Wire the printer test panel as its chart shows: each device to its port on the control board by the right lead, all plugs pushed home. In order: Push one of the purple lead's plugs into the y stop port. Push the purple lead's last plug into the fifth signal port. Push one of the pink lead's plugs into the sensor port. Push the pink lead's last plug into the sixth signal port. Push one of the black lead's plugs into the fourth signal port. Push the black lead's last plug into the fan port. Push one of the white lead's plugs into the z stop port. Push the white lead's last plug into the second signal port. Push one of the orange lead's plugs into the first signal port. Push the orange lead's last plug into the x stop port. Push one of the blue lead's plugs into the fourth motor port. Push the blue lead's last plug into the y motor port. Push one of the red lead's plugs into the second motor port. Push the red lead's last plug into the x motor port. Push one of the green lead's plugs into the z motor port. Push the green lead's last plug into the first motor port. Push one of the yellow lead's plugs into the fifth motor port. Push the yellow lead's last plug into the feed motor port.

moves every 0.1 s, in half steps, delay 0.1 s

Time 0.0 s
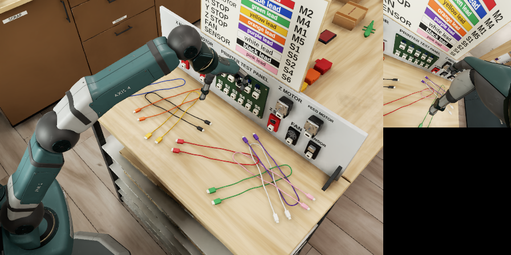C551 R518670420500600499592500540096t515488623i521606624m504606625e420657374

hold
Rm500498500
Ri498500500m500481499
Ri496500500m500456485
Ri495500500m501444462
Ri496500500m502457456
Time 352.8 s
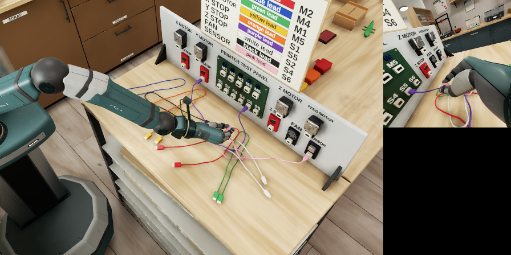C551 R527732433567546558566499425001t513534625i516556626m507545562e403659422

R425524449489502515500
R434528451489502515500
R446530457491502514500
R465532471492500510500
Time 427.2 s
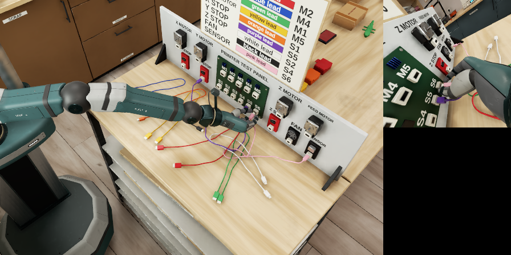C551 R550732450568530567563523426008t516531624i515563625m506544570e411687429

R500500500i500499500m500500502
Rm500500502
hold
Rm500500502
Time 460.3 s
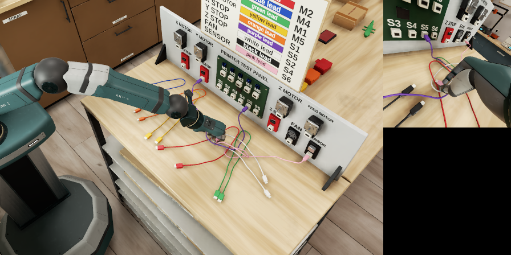C551 R518744436509596526595500470000t515537624i516558626m506544575e403660424

R502508500
R504508499
R506508499
R506508499
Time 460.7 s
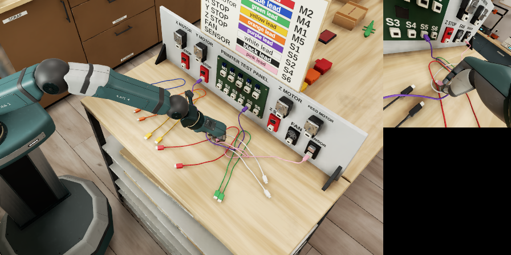C551 R518745436509596526595499470000t515537624i516557625m506544575e404661424

R505506497
R507504496i499499500
R505502497
R506502499i500500501
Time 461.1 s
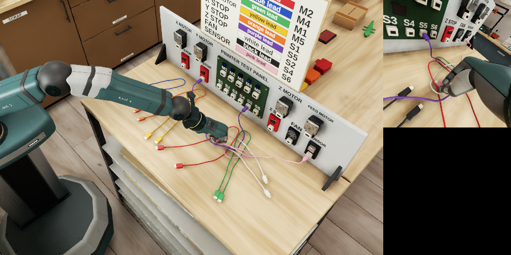C551 R520746435508596526595500470000t515537624i516556625m506544575e405663424

R504504499
R503504497i500501500
hold
hold
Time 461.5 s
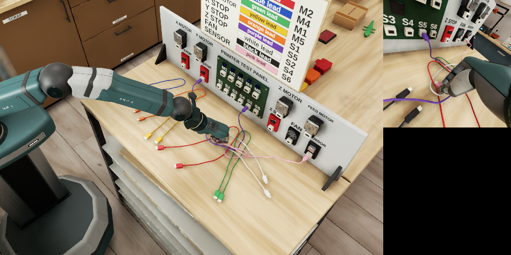C551 R521746435509596526595500470000t515536624i516557626m506544575e405665424

hold
Rt499501500
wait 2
R498502500500500492500
R494502501499498484500
R492502502500500482500
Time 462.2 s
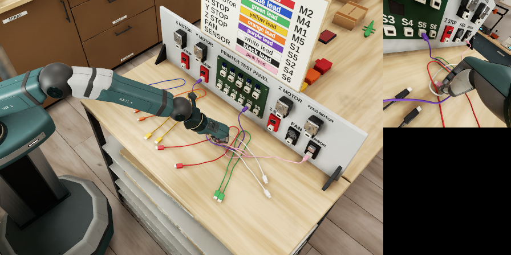C551 R521746435510596526595498470000t516536625i516557625m506544575e405664424

R495502503502502483500t499499500i500502500
R497504503504504489500t498498500
R496504501505504497500
R498504500505506505500
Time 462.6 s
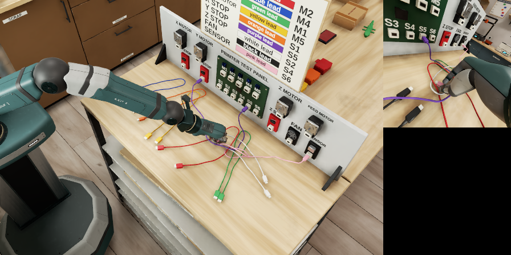C551 R520747436521594527594488469000t515536625i516558625m506544575e403660424

R500506500506506509500t500499500i499501500
R502508500505506513500t501500500
R502508500505506513500
R502506500504504509500t501500500i500499500
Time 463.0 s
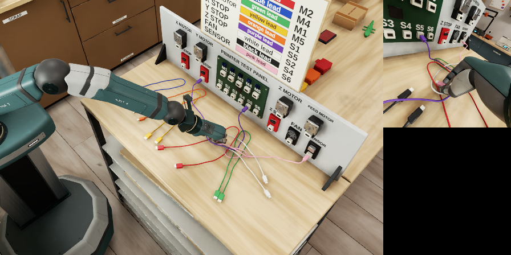C551 R520747436519594530593493465002t514535625i516560625m507544575e404661424

R502506500501502506500
R500506500501502504500i500498500
R500506500
Rt501500500
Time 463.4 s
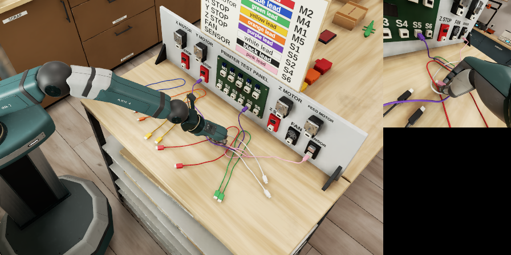C551 R520748435513594532593500462002t514535624i515560626m507544575e405663424

Rt501501500i500497499
Rt501505499i501493498m500500498
R500504500t501508498i501490497m500500497
Rm500500497
